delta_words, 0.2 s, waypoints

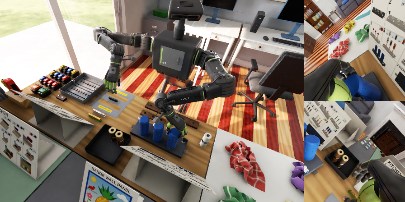R -184 624 695, -1 100 0, -21 0 -98, 52, tips 15 13 124, 21 80 126, 4 81 125, -12 81 122, -28 83 109. L 161 721 446, -1 100 -1, -90 0 43, 51, tips 15 -14 124, 21 -79 125, 4 -80 125, -12 -73 121, -28 -76 109. Base. Camera 891, 4 72 69, 100 -5 0

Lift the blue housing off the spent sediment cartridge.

R right 0 tipaway 0t500500500i500500500m500500500r500499500l500500500 L up 2 ccw 19 close 14t502461489i499522495m501513497r500503499l500500500 B500500500
